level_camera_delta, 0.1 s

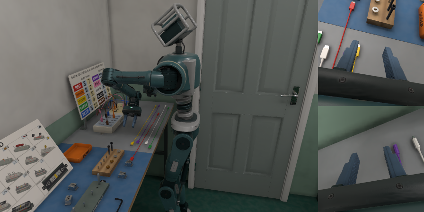R -60 593 1823, 11 60 79, 95 16 -26, 45. L -185 598 1253, -16 63 -76, -98 -1 20, 46. Base. Camera 711, 0 36 93, 100 0 0

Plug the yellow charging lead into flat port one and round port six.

R519536507504496484500 L516533481490500501500 B500500500
